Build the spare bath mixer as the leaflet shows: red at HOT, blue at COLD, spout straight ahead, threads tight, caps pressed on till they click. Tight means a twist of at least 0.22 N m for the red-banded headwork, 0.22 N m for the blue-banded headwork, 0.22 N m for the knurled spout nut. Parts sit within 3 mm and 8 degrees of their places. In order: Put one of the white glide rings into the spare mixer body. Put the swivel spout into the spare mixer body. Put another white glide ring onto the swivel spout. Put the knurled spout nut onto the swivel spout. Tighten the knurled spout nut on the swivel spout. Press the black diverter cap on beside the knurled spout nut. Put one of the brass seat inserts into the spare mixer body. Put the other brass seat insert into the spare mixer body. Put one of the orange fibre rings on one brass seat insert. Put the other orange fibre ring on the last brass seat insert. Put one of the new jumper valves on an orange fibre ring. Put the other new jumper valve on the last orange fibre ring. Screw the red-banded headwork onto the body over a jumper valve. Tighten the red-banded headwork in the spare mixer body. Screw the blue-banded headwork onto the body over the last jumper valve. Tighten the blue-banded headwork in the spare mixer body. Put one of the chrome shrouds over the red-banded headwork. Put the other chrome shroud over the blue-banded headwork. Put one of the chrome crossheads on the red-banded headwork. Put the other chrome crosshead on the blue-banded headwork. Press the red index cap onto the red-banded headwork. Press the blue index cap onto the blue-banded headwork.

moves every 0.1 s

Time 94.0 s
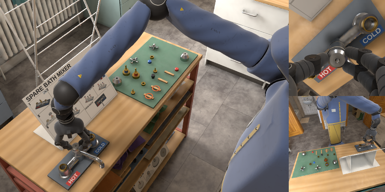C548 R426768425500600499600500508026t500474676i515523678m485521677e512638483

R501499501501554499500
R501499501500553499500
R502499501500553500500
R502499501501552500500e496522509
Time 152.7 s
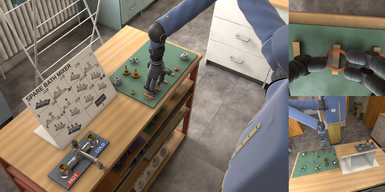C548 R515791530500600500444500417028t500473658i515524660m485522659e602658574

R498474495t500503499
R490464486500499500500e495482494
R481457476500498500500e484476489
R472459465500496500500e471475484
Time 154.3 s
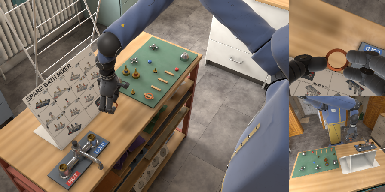C548 R462754466501600500471500404028t500473658i515524660m485522659e543633530

R460494449500494501500e462501455
R460496448500493501500e463502452
R460498448500493501500e464506451
R460500448500493501500e465508449
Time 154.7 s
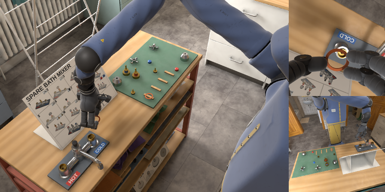C548 R445752445501600500480500402028t500473658i515524660m485522659e526634509

R460503448500493501500e467510447
R460506449500493501500e469513444
R461511450500494501500e471517443
R463518452500494501500e472522443
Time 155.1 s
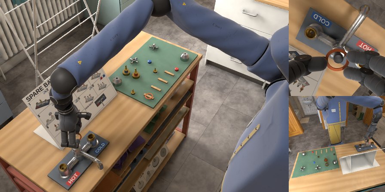C548 R427755424501600500490500401028t500473658i515524660m485522659e513638485

R465525455500494502500e474527446
R472536464500495502500e477533455
R480542474500497502500e482535468
R490536487
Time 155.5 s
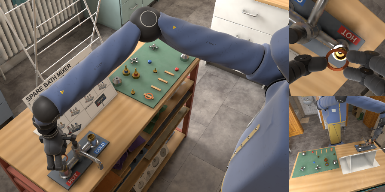C548 R415769408501600500497500400028t500473658i515524660m485522659e503650465

R497526496500499501500
R501513501
hold
hold
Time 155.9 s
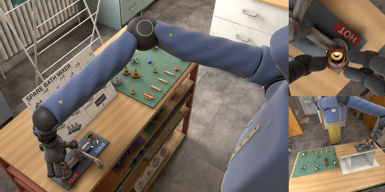C548 R414777407501600500498500400028t500473658i515524660m485522659e501655464

R501499500
hold
hold
R501499501
R502500502
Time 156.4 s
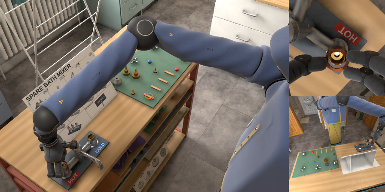C548 R414777407500600500498500400028t500473658i515524660m485522659e501655464

hold
hold
R501498499
hold
hold
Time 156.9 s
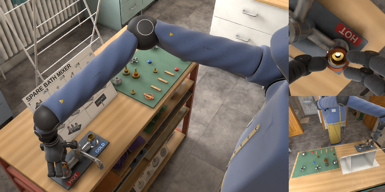C548 R414777407500600500498500400028t500473658i515524660m485522659e502655465

R500499498
R500500498
R500502498
R501504499
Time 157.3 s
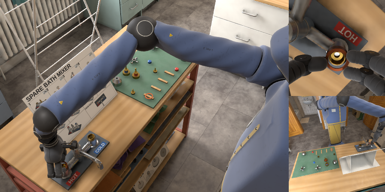C548 R413778407501600500498500400028t500473658i515524660m485522659e501655464

R501505499
R501505500
R501504500
R501504500
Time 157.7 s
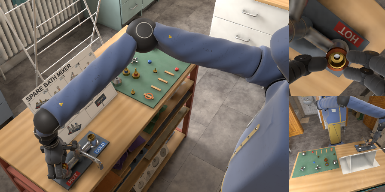C548 R413780407501600500498500400028t500473658i515524660m485522659e501657464

R501504499
R501503499
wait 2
Rt500501500m500499500
Rt500499500i500499500m500499500
Rt500498500i500502500m500502500
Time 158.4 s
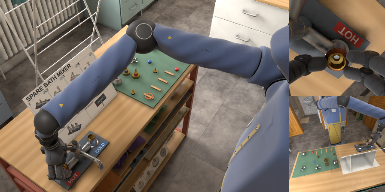C548 R413782407500600500498500400028t500472658i515524659m485522659e501658464

Rt500497500i500503500m500503500
Rt500496500i500505500m500505500
Rt500492502i500508501m500510501
Rt500495501i500508501m500511501
Ri500504501m500506501
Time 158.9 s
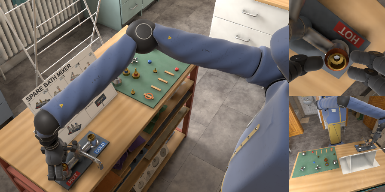C548 R413782407501600500498500400043t500466659i515532660m485531660e501658464

R501497500i500501500m500502500
R501495500
R502488500
R502479500
